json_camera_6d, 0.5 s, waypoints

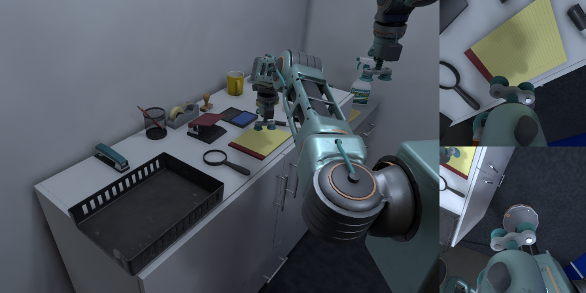R 385 -168 841, 0 83 56, 100 -5 8, 40. L 159 -65 1200, 0 83 55, 100 -5 8, 40. Camera 695, 0 -83 -56
{"right": {"position": [0.385, -0.168, 0.841], "rotation": [-0.097, -0.555, 0.826, 0.995, -0.052, 0.082], "gripper": 0.040}, "left": {"position": [0.159, -0.065, 1.200], "rotation": [-0.090, -0.551, 0.830, 0.996, -0.050, 0.075], "gripper": 0.040}}

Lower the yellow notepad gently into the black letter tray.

{"right": {"position": [0.385, -0.168, 0.840], "rotation": [-0.096, -0.555, 0.826, 0.995, -0.052, 0.081], "gripper": 0.040}, "left": {"position": [0.160, -0.028, 1.230], "rotation": [-0.089, -0.557, 0.826, 0.996, -0.048, 0.074], "gripper": 0.040}}
